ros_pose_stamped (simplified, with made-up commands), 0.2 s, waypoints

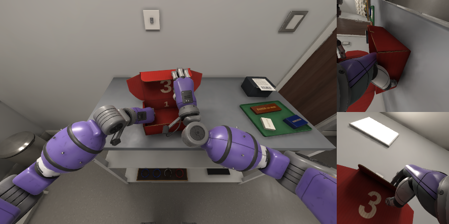R 562 -26 195, 95 16 -28, 27 4 96, 39, tips 15 19 124, 21 74 125, 4 73 124, -12 74 121. L 532 112 22, 71 21 -68, -17 98 12, 4, tips 13 -38 124, 21 -57 124, 5 -57 125, -12 -55 121. Base. Head 0 48. Camera 178 0 443, 67 0 -74, 0 -100 0
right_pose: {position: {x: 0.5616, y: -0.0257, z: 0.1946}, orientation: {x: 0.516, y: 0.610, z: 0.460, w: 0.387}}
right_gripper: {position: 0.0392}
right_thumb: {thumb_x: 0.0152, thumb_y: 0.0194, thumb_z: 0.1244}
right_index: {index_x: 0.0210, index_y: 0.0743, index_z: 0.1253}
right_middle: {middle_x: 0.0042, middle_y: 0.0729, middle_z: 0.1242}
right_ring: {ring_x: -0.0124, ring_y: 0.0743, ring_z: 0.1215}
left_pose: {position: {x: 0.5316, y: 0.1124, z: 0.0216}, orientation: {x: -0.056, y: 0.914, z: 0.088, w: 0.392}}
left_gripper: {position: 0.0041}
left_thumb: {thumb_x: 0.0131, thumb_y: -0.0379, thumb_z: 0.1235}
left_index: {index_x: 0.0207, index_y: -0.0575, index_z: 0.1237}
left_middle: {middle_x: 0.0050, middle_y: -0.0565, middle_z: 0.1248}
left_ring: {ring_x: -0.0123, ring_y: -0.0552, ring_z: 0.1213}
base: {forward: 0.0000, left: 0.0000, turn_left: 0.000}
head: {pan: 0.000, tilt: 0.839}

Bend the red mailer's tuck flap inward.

right_pose: {position: {x: 0.5616, y: -0.0307, z: 0.2146}, orientation: {x: 0.537, y: 0.635, z: 0.425, w: 0.357}}
right_gripper: {position: 0.0439}
right_thumb: {thumb_x: 0.0152, thumb_y: 0.0172, thumb_z: 0.1244}
right_index: {index_x: 0.0214, index_y: 0.0757, index_z: 0.1253}
right_middle: {middle_x: 0.0042, middle_y: 0.0769, middle_z: 0.1242}
right_ring: {ring_x: -0.0124, ring_y: 0.0768, ring_z: 0.1215}
left_pose: {position: {x: 0.5323, y: 0.1145, z: 0.0172}, orientation: {x: -0.055, y: 0.911, z: 0.090, w: 0.399}}
left_gripper: {position: 0.0000}
left_thumb: {thumb_x: 0.0143, thumb_y: -0.0630, thumb_z: 0.1125}
left_index: {index_x: 0.0201, index_y: -0.0487, index_z: 0.1208}
left_middle: {middle_x: 0.0044, middle_y: -0.0488, middle_z: 0.1218}
left_ring: {ring_x: -0.0115, ring_y: -0.0518, ring_z: 0.1204}
base: {forward: -0.0002, left: 0.0001, turn_left: 0.000}
